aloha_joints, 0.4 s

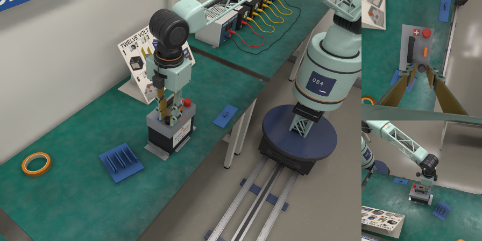R joints 21 58 49 0 73 160, 1000 -365 197, 0 0 -100, 1 100 0, 37. Torso joints 56. Base. Camera 1580 75 932, -58 -38 -72, -58 81 3
[0.359, 1.010, 0.861, -0.004, 1.272, 2.795, 0.21, 0.056, 0.000, 0.000, 0.000]

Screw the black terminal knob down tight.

[0.357, 0.992, 0.831, -0.008, 1.312, 2.799, 0.21, 0.056, 0.000, 0.000, 0.000]
